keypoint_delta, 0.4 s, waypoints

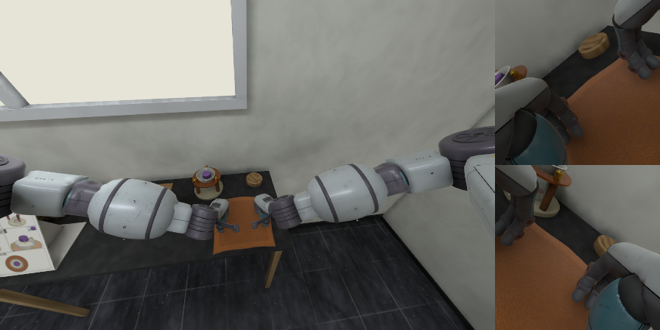R 63 660 389, 0 100 2, -28 -2 96, 50, tips 22 23 153, 30 93 155, 6 93 155. L -105 660 367, 0 100 3, -5 3 -100, 50, tips 21 -23 153, 30 -93 154, 5 -93 155. Base. Head -5 42. Camera 693, 0 67 74, 100 0 0

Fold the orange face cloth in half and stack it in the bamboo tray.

R501510500499500500499500500t500500500 L501510500498499495498499504t500500500 B500500500
